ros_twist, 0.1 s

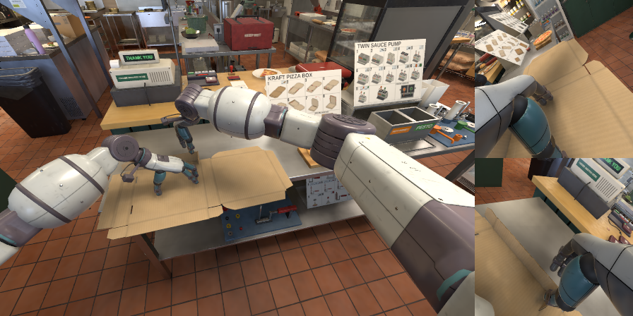R 854 58 91, -12 -5 -99, 93 36 -13, 40, tips 21 29 153, 30 90 155, 6 88 155. L 710 114 21, 2 -2 -100, -25 97 -3, 119, tips 21 12 151, 30 -130 153, 6 -130 155. Base. Head -11 42. Camera 181 -17 612, 73 -15 -67, -20 -98 0

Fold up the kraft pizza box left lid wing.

right_twist: {linear: {x: 0.000, y: 0.000, z: 0.000}, angular: {x: 0.00, y: 0.00, z: 0.00}}
right_gripper: {position: 0.040}
right_thumb: {thumb_x: 0.000, thumb_y: 0.000, thumb_z: 0.000}
right_index: {index_x: 0.000, index_y: 0.000, index_z: 0.000}
right_middle: {middle_x: 0.000, middle_y: 0.000, middle_z: 0.000}
left_twist: {linear: {x: 0.000, y: 0.000, z: 0.000}, angular: {x: 0.00, y: 0.00, z: 0.00}}
left_gripper: {position: 0.107}
left_thumb: {thumb_x: 0.000, thumb_y: 0.000, thumb_z: 0.000}
left_index: {index_x: 0.000, index_y: 0.000, index_z: 0.000}
left_middle: {middle_x: 0.000, middle_y: 0.000, middle_z: 0.000}
cmd_vel: {linear: {x: 0.000, y: 0.000}, angular: {z: 0.00}}
head: {pan: 0.00, tilt: 0.00}
